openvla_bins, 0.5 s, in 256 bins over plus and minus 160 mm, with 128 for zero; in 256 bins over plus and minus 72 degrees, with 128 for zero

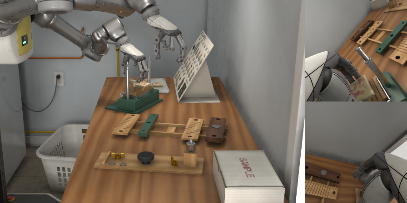R 58 -157 1593, 0 95 31, 86 15 -48, 66, tips 12 10 134, 26 92 136, 7 92 135, -11 44 71. L -80 -102 1963, 0 95 32, -88 -15 45, 46, tips 13 -19 134, 26 -81 136, 6 -81 135, -11 -47 61. Base. Camera 639, 0 -95 -31

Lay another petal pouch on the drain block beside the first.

128 128 128 128 128 128 163 128 128 128 128 128 128 128 128 128 128 128 128 129 141 130 128 129 128 75 128 128 128 128 128 128 128 128 128 128 128 128 128 128 128
